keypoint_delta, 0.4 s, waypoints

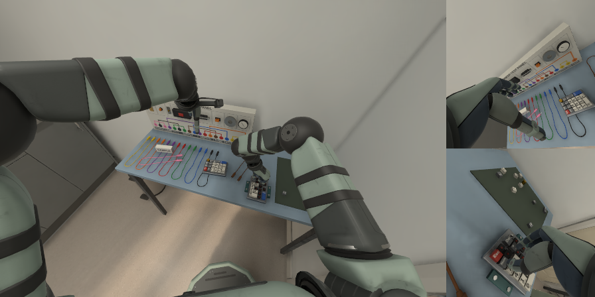R 172 631 381, -14 99 5, 94 15 -31, 15, tips 12 20 105, 12 58 106, 5 37 62, -8 34 55. L -93 324 428, 0 100 0, 13 0 -99, 81, tips 13 10 103, 18 -89 104, 3 -89 105, -11 -90 102. Base. Camera 684, 0 73 68, 100 0 0

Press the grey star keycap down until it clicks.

R500513499496499502504500499t500500500i500500500m500500500r500500499 L500500499
